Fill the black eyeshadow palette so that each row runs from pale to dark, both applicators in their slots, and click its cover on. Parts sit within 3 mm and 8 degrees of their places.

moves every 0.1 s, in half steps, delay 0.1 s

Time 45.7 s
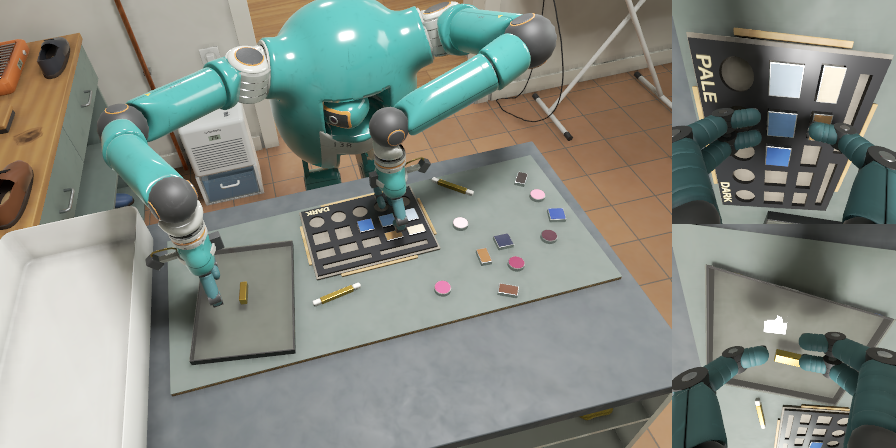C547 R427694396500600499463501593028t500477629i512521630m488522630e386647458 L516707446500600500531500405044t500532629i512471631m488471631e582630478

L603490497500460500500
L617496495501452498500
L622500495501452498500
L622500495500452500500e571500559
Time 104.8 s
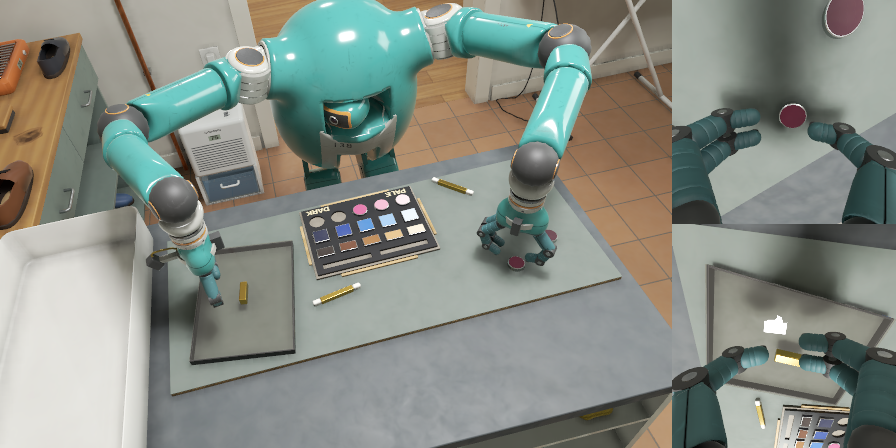C547 R428694396500600499463501593028t500477629i512521630m488522630e386647458 L571710414500600500585500447043t500531630i512470631m488471631e598642483

L504516497
hold
hold
L500516500t500495500i500504500m500504500
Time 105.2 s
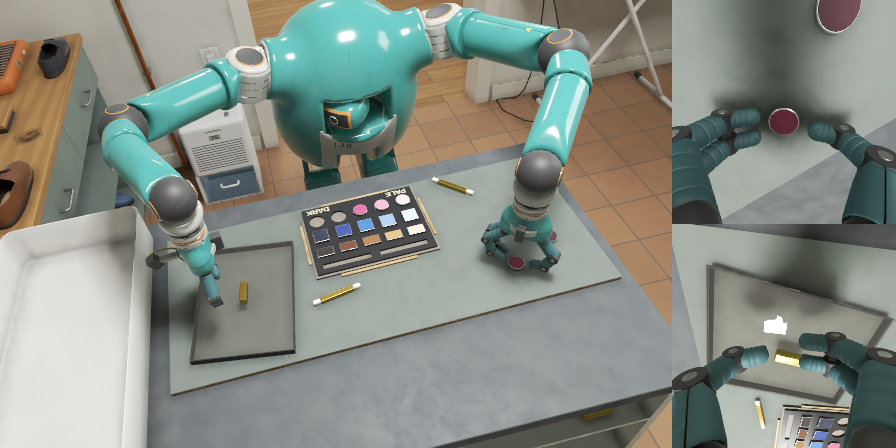C547 R428694397500600499463501593028t500477629i512521630m488522630e386647458 L572712414500600500585500447043t500531630i512470631m488471631e598643483

L498532499t500487500i500512500m500512500
L498526499i500512500m500512500
L500510500t500500499i500500499m500500499
Lt500501499i500500499m500499499
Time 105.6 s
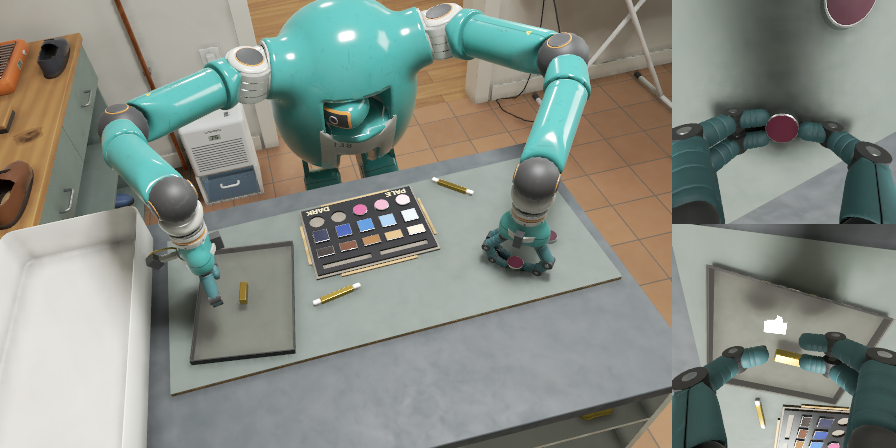C547 R427694397500600499463501593028t500477629i512521630m488522630e386647458 L571716414500600499585500447025t500522629i512479630m488480630e598645482

Lt500499498i500501499m500500499
Lt500497499m500502500
Lt500497500i500503500m500503500
Lt500497500i500504500m500503500
L503506499m500503500
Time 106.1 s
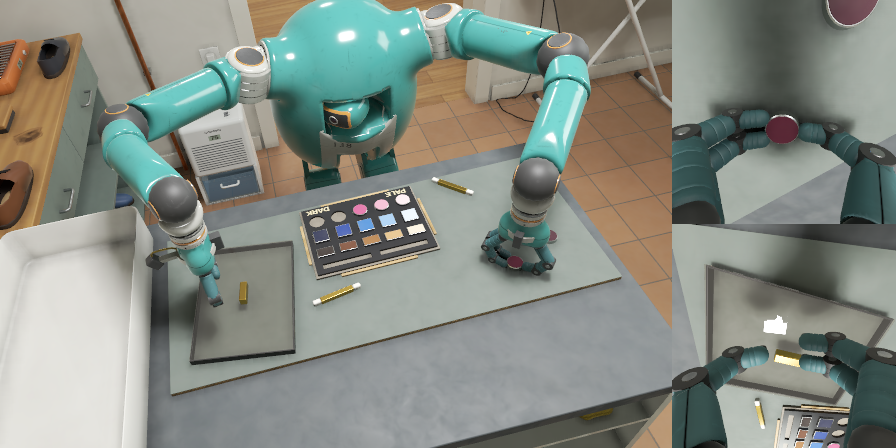C547 R427694397500600499463501593028t500477629i512521630m488522630e386647458 L571716414500600500585500447024t500521628i512479629m488480629e598645482

hold
Lt500497499
L503504499m500503499
L500490500t500496499i500504499
L495472502
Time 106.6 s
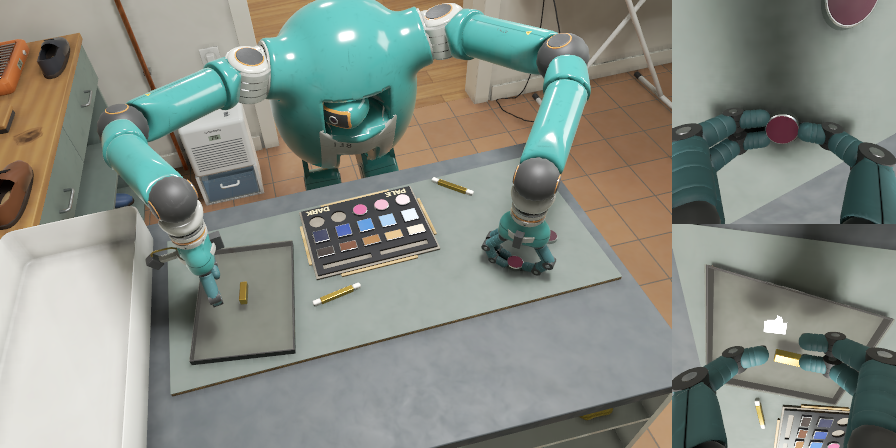C547 R428694397500600499463501593028t500477629i512521630m488522630e386647458 L571715414500600500585500447024t500521628i512479630m488480629e598645482

L473454513
L447450525
L420464538
L400482545
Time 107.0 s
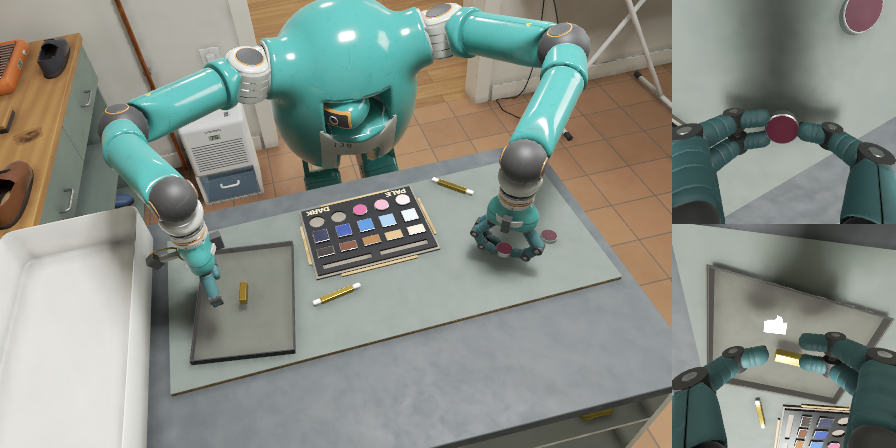C547 R428694397500600499463501593028t500477629i512521630m488522630e386647458 L561706419500600500585499447024t500521628i512479630m488480630e597639483

L392494548e473478491
L392500548e465480484
L392500548e460484482
L392500548e455488479
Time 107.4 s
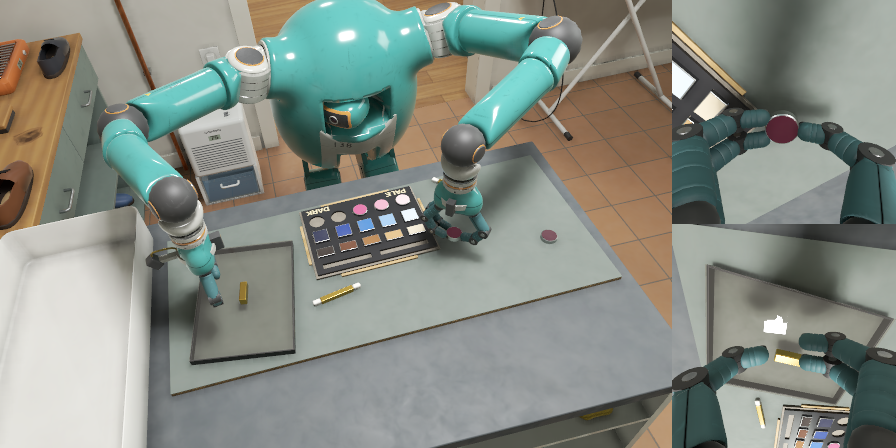C547 R428694396500600499463501593028t500477629i512521630m488522630e386647458 L537705429500600499585499447024t500521628i512479630m488480630e590635480

L392502548e445488476
L392500548
L391500550
L394500549
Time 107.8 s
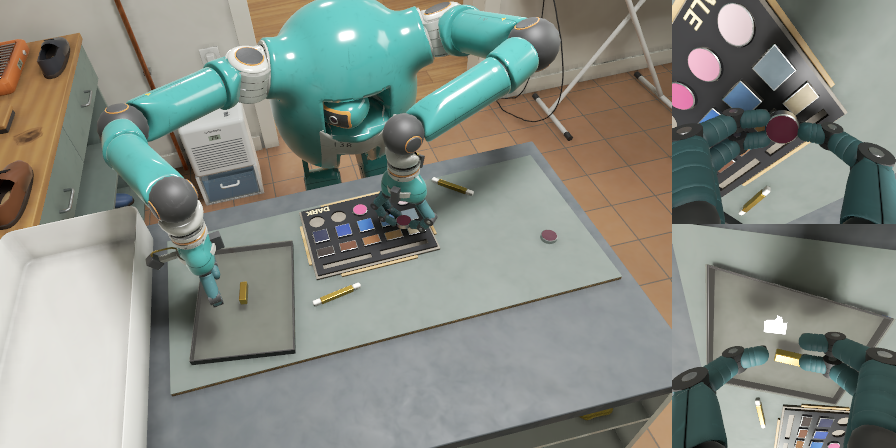C547 R428694397500600499463501593028t500477629i512521630m488522630e386647458 L513706440500600500585500447024t500521628i512479630m488480630e577632475

L394502549
L397504548
L407508542
L427514532
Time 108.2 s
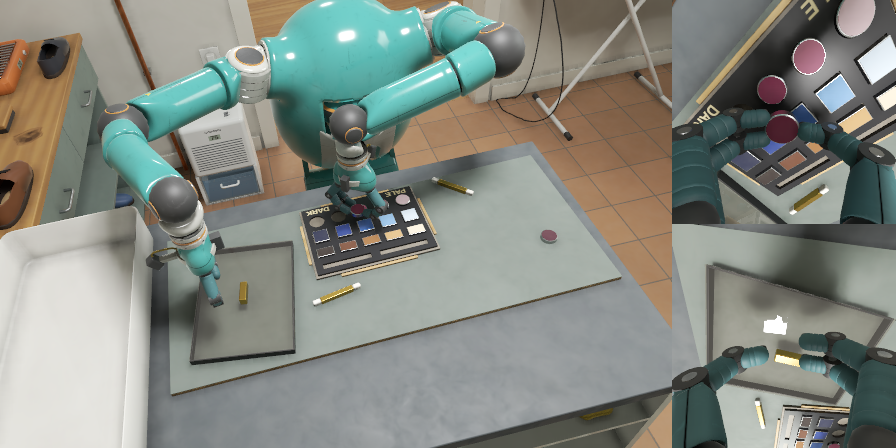C547 R427694397500600499463501593028t500477629i512521630m488522630e386647458 L491707449500600500585500447024t500521628i512479630m488480630e560631471

L453520521
L480522508499500502500
L495516502
hold
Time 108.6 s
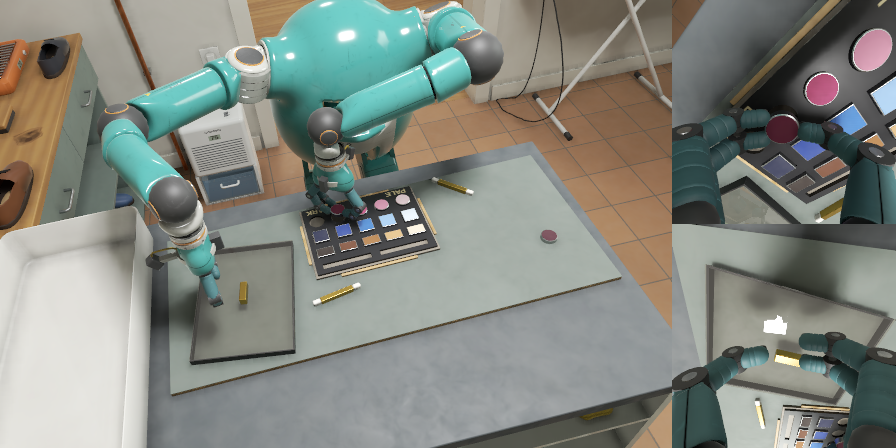C547 R428694396500600499463501593028t500477629i512521630m488522630e386647458 L484711452499600500585500447024t500521628i512479630m488480630e555633470

hold
hold
L501506498
L501512498
L500510500
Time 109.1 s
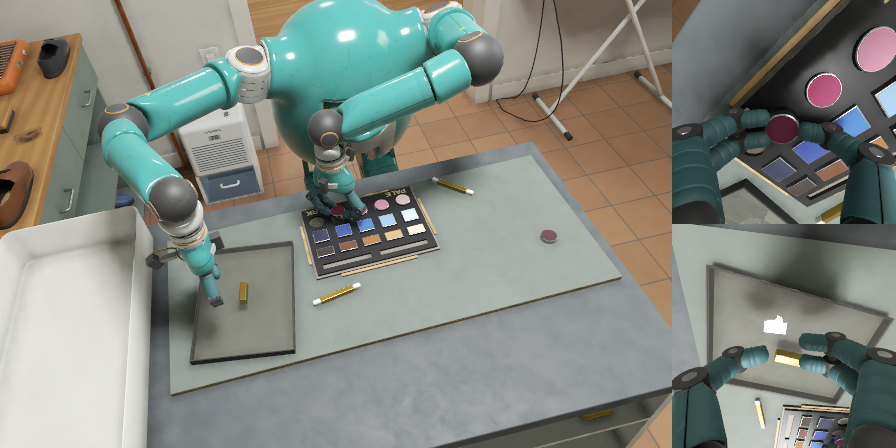C547 R428694397500600499463501593028t500477629i512521630m488522630e386647458 L485712452499600500585500447024t500521628i512479630m488480630e555634470

L500506500
hold
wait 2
Lt500498500i500502500m500502500
L502502501t500499500i500501500m500501500
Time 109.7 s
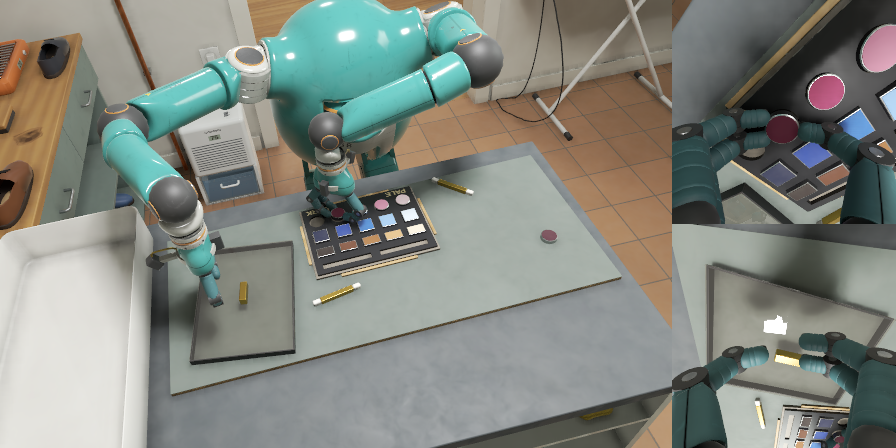C547 R428694396500600499463501593028t500477629i512521630m488522630e386647458 L485713452499600500585500447024t500521629i512479630m488480630e555634470

Lt500502500i500498500m500498500
Lt500503500i500497500m500497500
Lt500504500i500496500m500496500
L500500500t500509501i500492500m500493500
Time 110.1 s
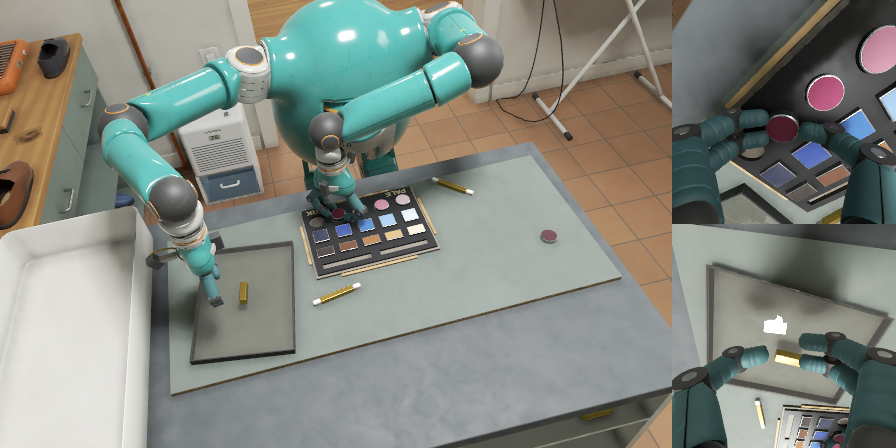C547 R428694397500600499463501593028t500477629i512521630m488522630e386647458 L485713452499600500585500447029t500523629i512477630m488477630e555634470

L500496500t500510501i500491500
L501490498t500509502i500492501m500495501
L506480496t500503500i500498500
L518472496t500499499
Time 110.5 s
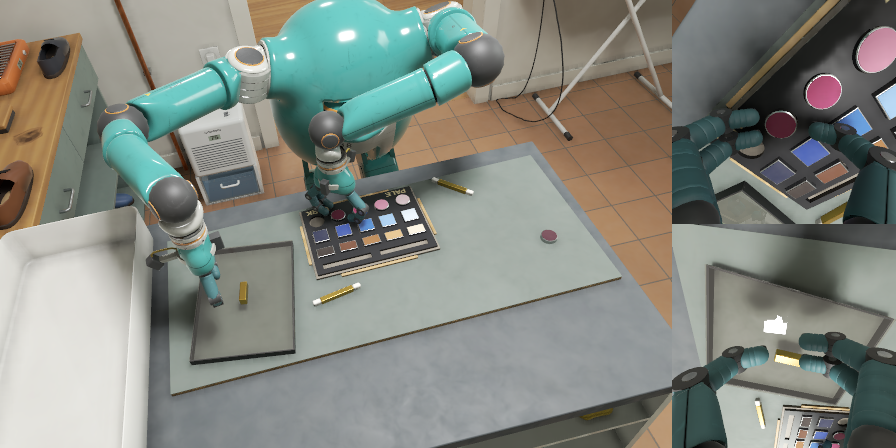C547 R428694396500600499463501593028t500477629i512521630m488522630e386647458 L485710452499600500585500447046t500533630i512469630m488471631e555633470

L543474491t500498499i500502500m500499500
L571478485t500498500
L593488480
L608496477
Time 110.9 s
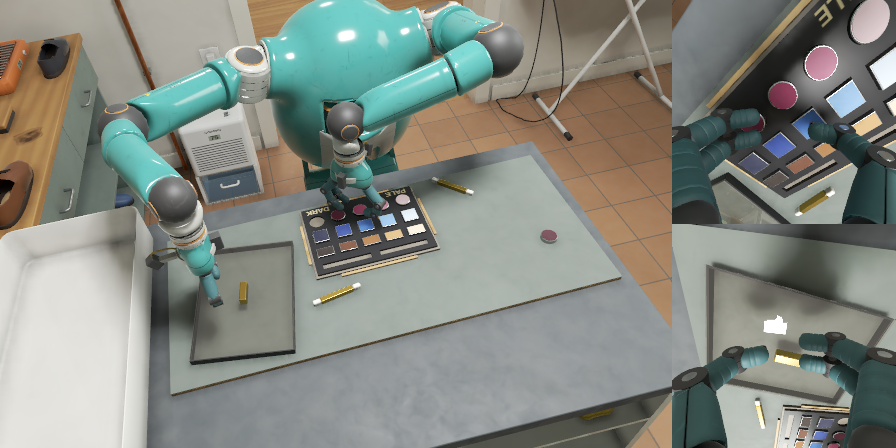C547 R428694396500600499463501593028t500477629i512521630m488522630e386647458 L499706449499600499585500447043t500531629i512470630m488471631e568631473

L614500475e591500529
L614500475e584498534
L614500475501500498500
L614500475
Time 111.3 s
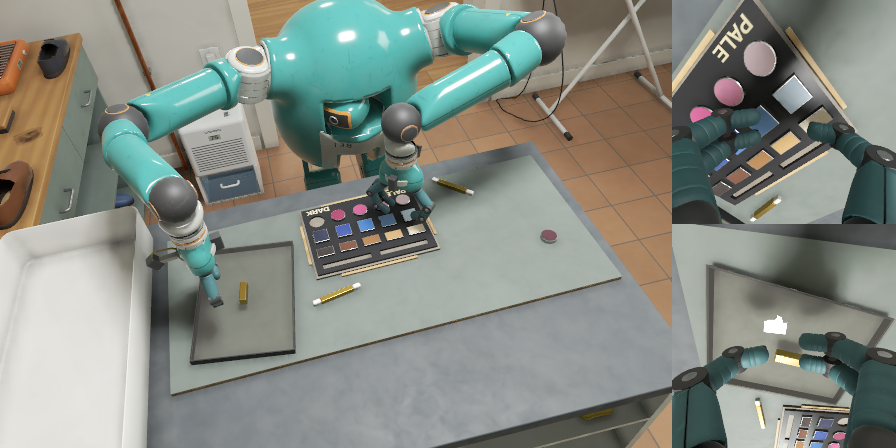C547 R427694397500600499463501593028t500477629i512521630m488522630e386648458 L524706444499600500585501447043t500531629i512471630m488470631e588631480

L615500473
L613500473
L612500474
L614498475
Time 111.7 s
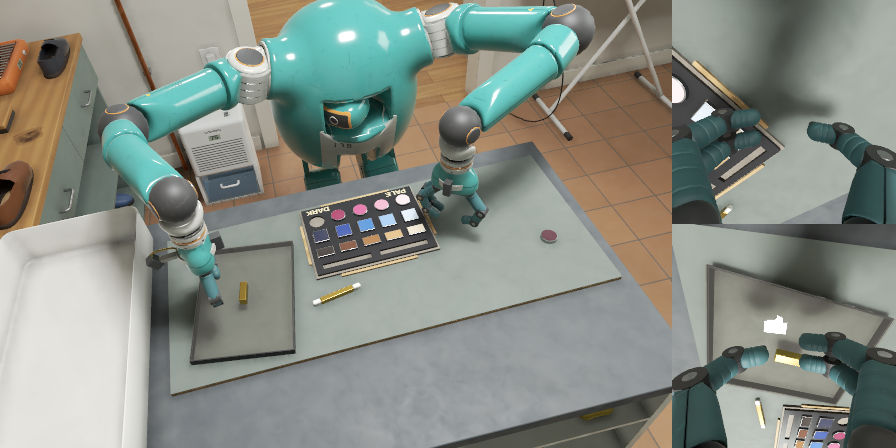C547 R428694397500600499463501593028t500477629i512521630m488522630e386648458 L549706439499600500585500447043t500531629i512471630m488470631e602634489

L614500475e542506537
L614500475e535502536
L611502476
L608506477
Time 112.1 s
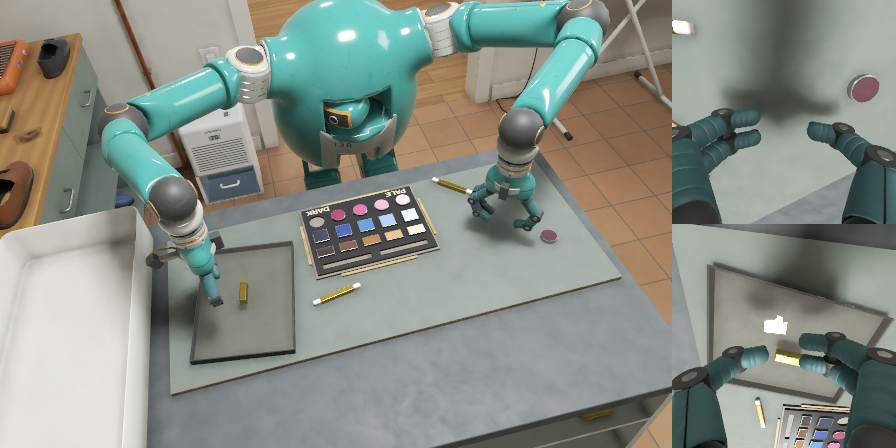C547 R428694397500600499463501593028t500477629i512521630m488522630e386647458 L574706433500600500585500447043t500531629i512471630m488470631e611636497

L594512479
L576520483
L543524491
L518524496
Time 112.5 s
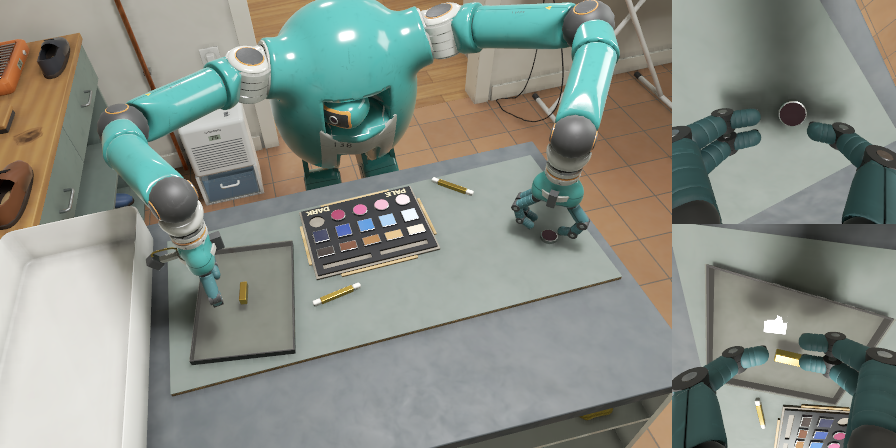C547 R428694396500600499463501593028t500477629i512521630m488522630e386647458 L591710430500600500585500447043t500531629i512471630m488470631e614640500

L504516497
hold
hold
hold
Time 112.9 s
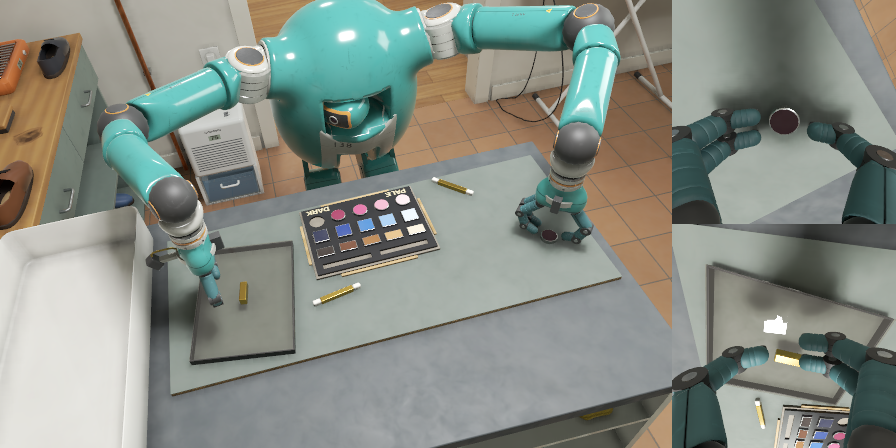C547 R428694396500600499463501593028t500477629i512521630m488522630e386647458 L591712430500600500585500447043t500531629i512471630m488470631e614641499

L500516500t500491500i500508500m500508500
L498530499t500488500i500512500m500512500
L498526499t500489500i500511500m500512500
L500512500t500501499i500500499m500500499
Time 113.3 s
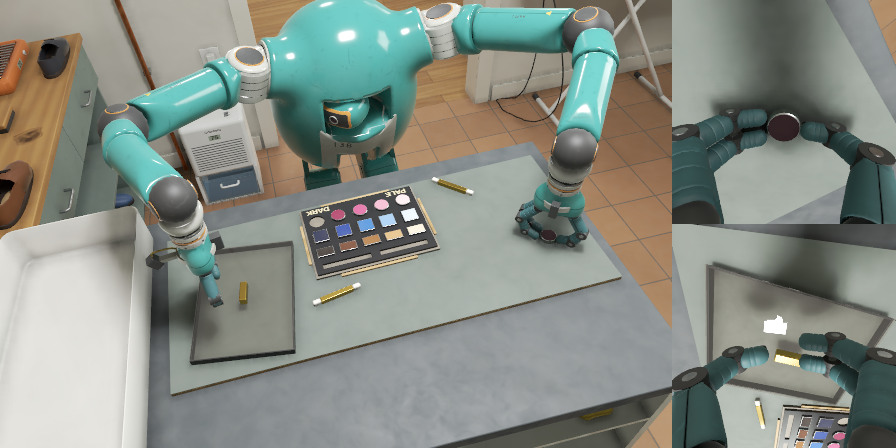C547 R428694397500600499463501593028t500477629i512521630m488522630e386647458 L591716430500600500585500447024t500521630i512479630m488480630e614642499

Lt500501498i500500499m500499499
Lt500499498i500501499m500499499
Li500501500
Lt500496500i500503501m500502501
Li500503500
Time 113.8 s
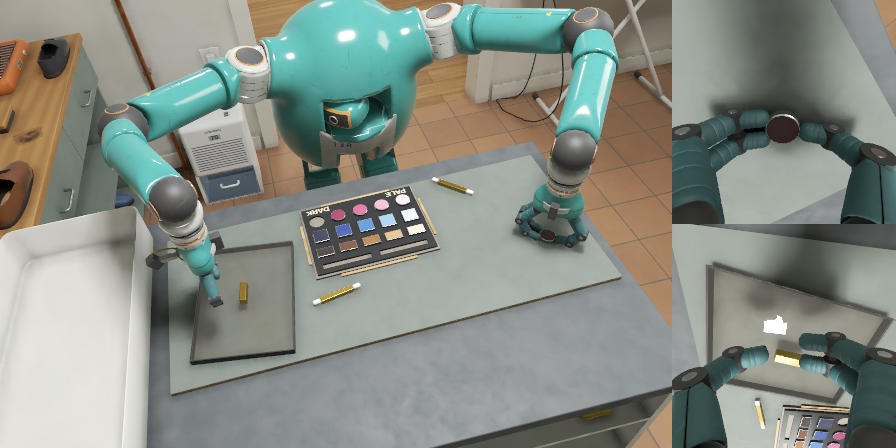C547 R427694397500600499463501593028t500477629i512521630m488522630e386647458 L591716430500600500585500447025t500522628i512479629m488480629e614642499

Lm500502500
Li500504500m500503500
hold
L503504499
L500490500
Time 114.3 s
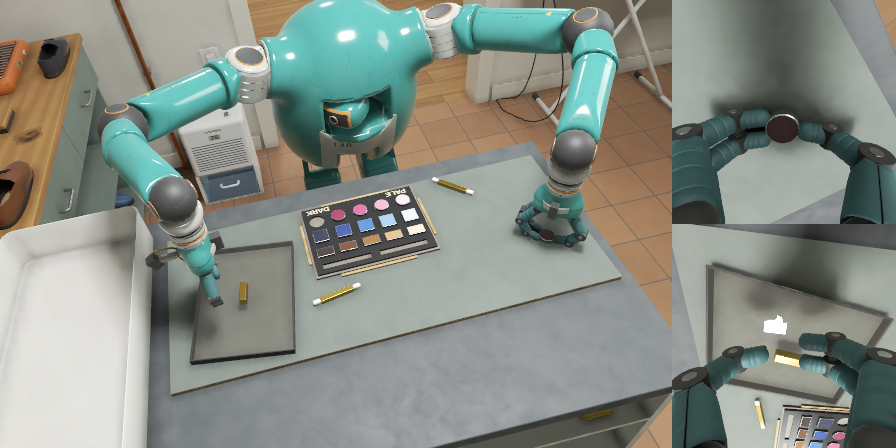C547 R427694397500600499463501593028t500477629i512521630m488522630e386647458 L591716430500600500585500447024t500521628i512479630m488481630e614642499

L495474502t500496499
L472456506
L444450509t500495499i500505499m500503499
L412462513e477472484
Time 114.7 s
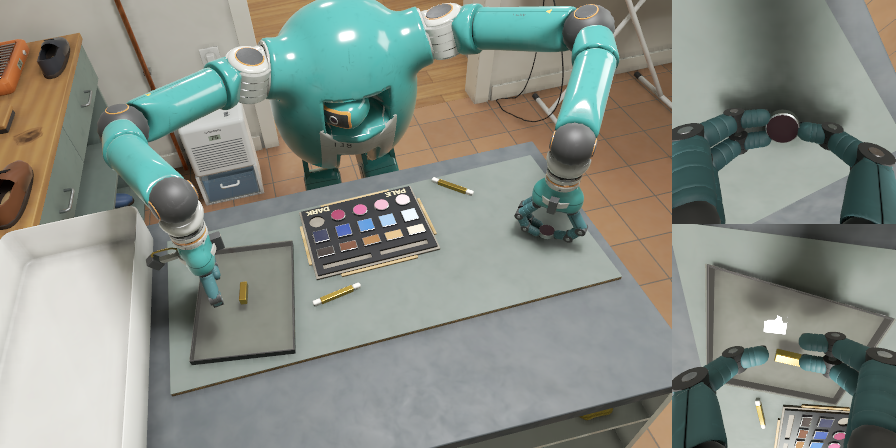C547 R428694396500600499463501593028t500477629i512521630m488522630e386647458 L587709431500600500585500447023t500521629i512480631m488481630e613639499

L394482518e470474476
L386494520
L384498519
L384502521
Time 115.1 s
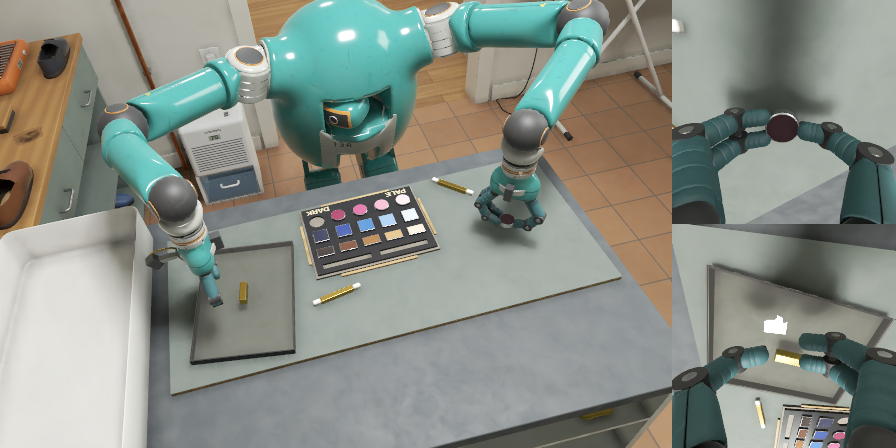C547 R428694396500600499463501593028t500477629i512521630m488522630e386647459 L564705434500600500585499447023t500520629i512480631m488480630e606634492

L385500522
L384500521
L384500519
L384502519e429490459
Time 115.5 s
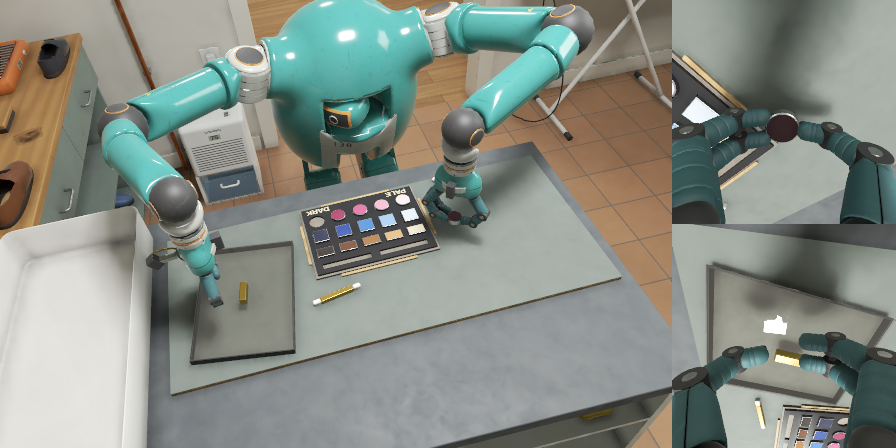C547 R428694397500600499463501593028t500477629i512521630m488522630e386647458 L538705438500600500585499447023t500520629i512480631m488480630e594633483

L384500521e421486462
L385500522
L384498519
L384502519i500505497
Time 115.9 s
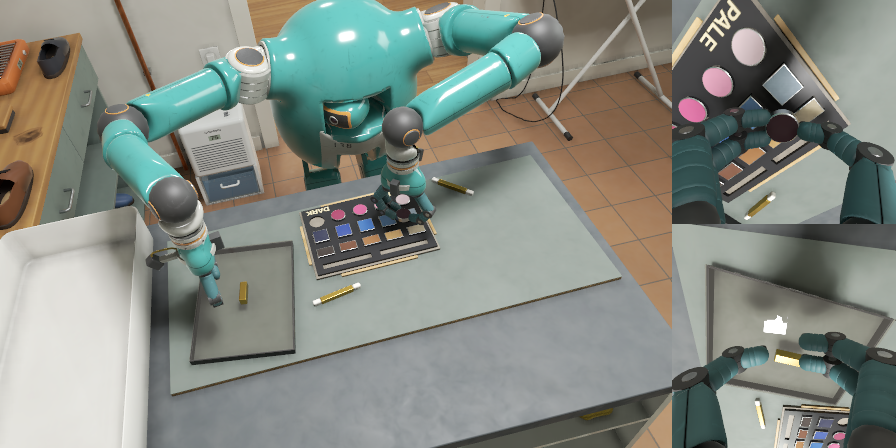C547 R428694397500600499463501593028t500477629i512521630m488522630e386647458 L513706443500600500585500447023t500520629i512480631m488480630e575631474

L384500521
L386500520
L389504519
L403508518
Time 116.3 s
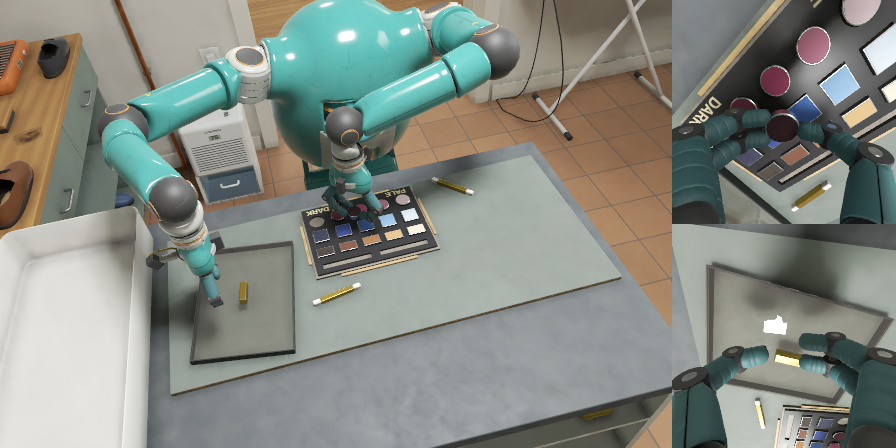C547 R428694396500600499463501593028t500477629i512521630m488522630e386647458 L488706447500600500585500447023t500520629i512480630m488481630e553632470

L422514516
L451520508
L478522504
L496516500
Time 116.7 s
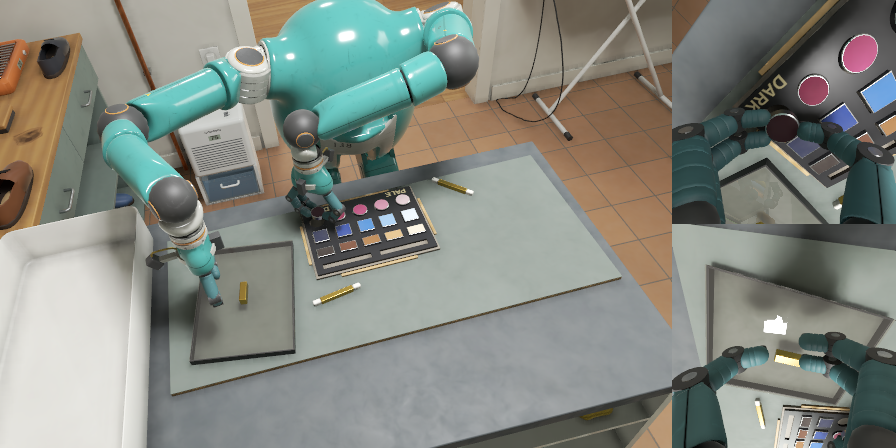C547 R427694397500600499463501593028t500477629i512521630m488522630e386647458 L473709449500600500585500447023t500520629i512480630m488481630e542635470

L500506500
hold
hold
L501506498
L499512497
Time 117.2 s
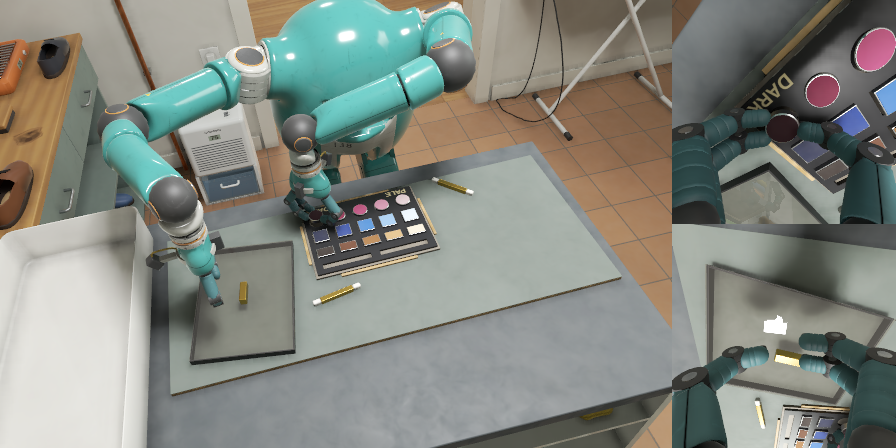C547 R428694397500600499463501593028t500477629i512521630m488522630e386647458 L473710449500600500585500447023t500520629i512480630m488481630e542636469

L499512497500498500500
hold
L500502500
hold
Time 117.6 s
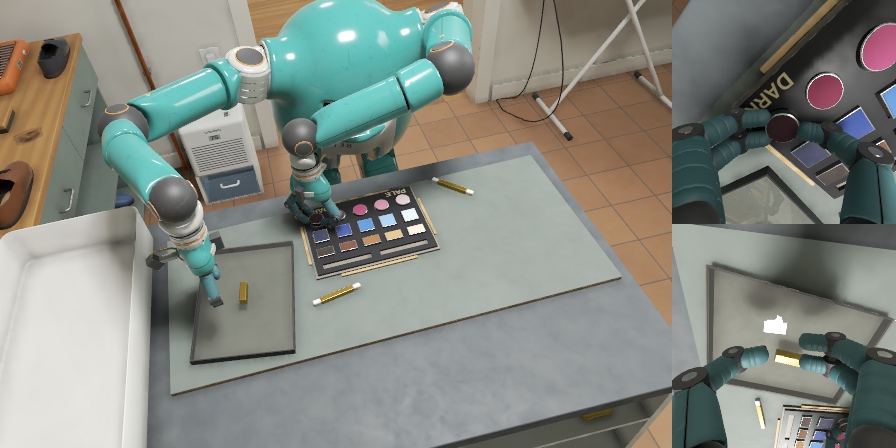C547 R428694397500600499463501593028t500477629i512521630m488522630e386647458 L473713449500600500585500448023t500520629i512480630m488481630e542636469

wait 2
Lt500498499i500503499m500502499
L500502500t500499500i500501500m500501500
Lt500502500i500498500m500498500
Lt500503500i500497500m500497500
Lt500504500i500496500m500495500
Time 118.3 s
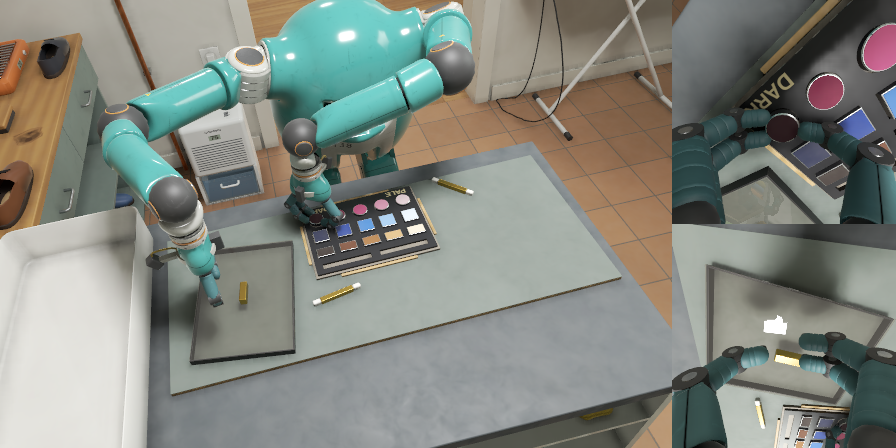C547 R428694397500600499463501593028t500477629i512521630m488522630e386647458 L473713449500600500585500448025t500522629i512479630m488480630e542637469

L500500500t500507501i500494500m500493500
L500496500t500507501i500493500m500493500
L502490501
L508478502500502500500i500499500m500499500
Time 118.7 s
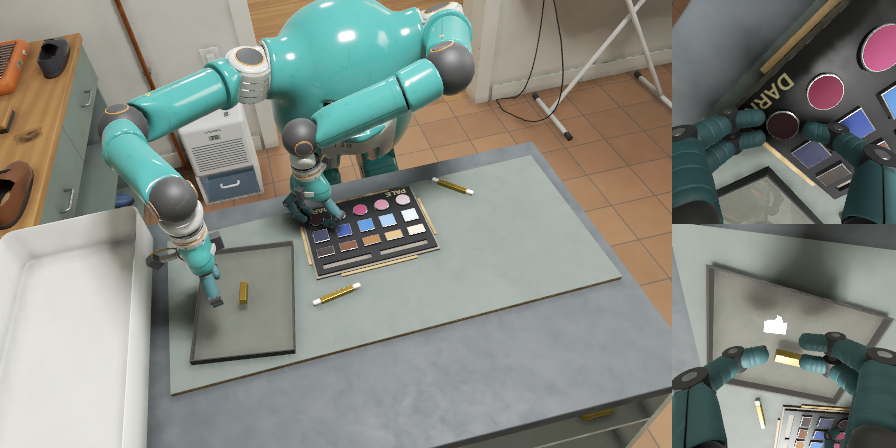C547 R428694397500600499463501593028t500477629i512521630m488522630e386647458 L473712449500600500585500448038t500529630i512473630m488473630e542636469

L520470506500508500500t500499499
L549472514500524500500
L581480521500544500500
L605490527500562500500
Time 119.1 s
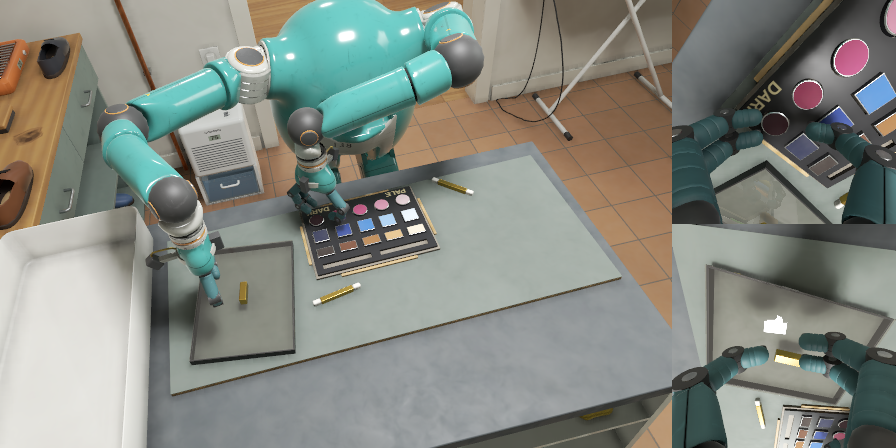C547 R427694397500600499463501593028t500477629i512521630m488522630e386647458 L480706451500600499578500437039t500529629i512472630m488473630e554632470

L617496531502570501500e619492518
L620500533503574499500e619496527
L622500533501576498500e623506536
L622500533501576498500e619512545
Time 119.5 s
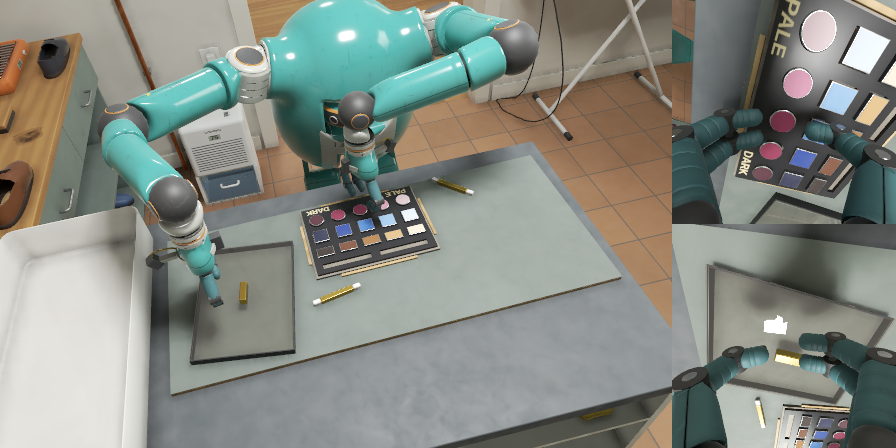C547 R428694396500600499463501593028t500477629i512521630m488522630e386648458 L506706459499600500535500406038t500528629i512473630m488473630e580632476

L620500533501574498500e611512555
L620500534501576498500e608512566
L616502532501574498500e603516575
L607508528501568498500e587516576
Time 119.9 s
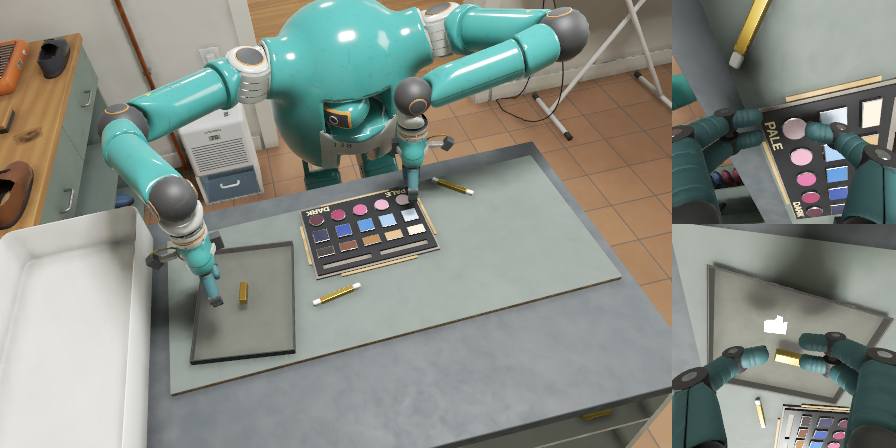C547 R428694396500600499463501593028t500477629i512521630m488522630e386647458 L532706466499600500479500402038t500528629i512473630m488473630e605635491

L589514523501558498500e568514569
L555518515501540498500
L524522506501520498500
L508516502
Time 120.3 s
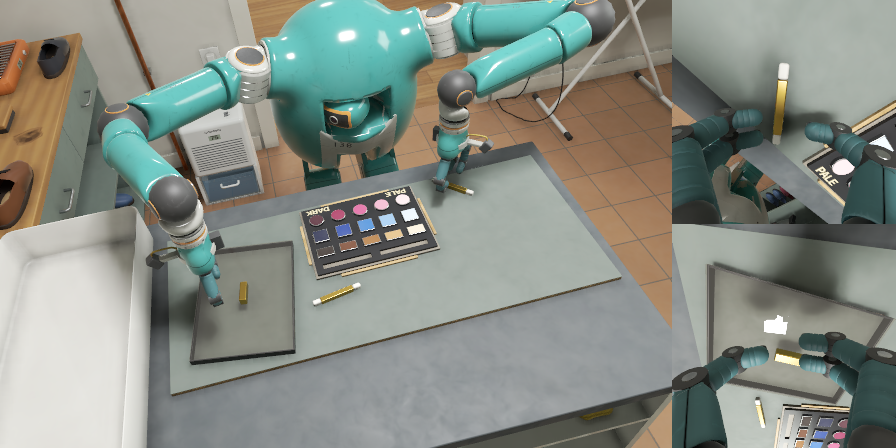C547 R428694397500600499463501593028t500477629i512521630m488522630e386647459 L548709471500600500446500416038t500528629i512473630m488473630e615638501

L502504501500502500500
L500500500
hold
Lt500496500i500504500m500504500
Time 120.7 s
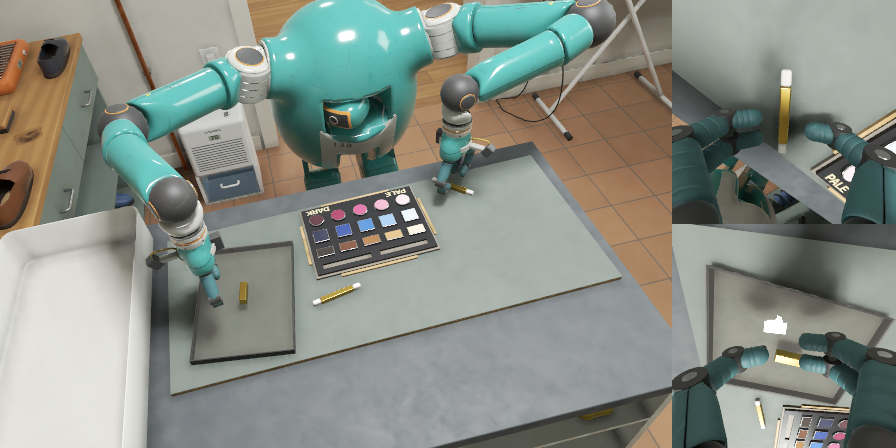C547 R428694397500600499463501593028t500477629i512521630m488522630e386647458 L548710471500600500444500417038t500528629i512473630m488473630e615638501

L500502500i500505500m500505500
L502504501t500496500
L501504503t500497500i500505500m500505500
Li500505500m500505500
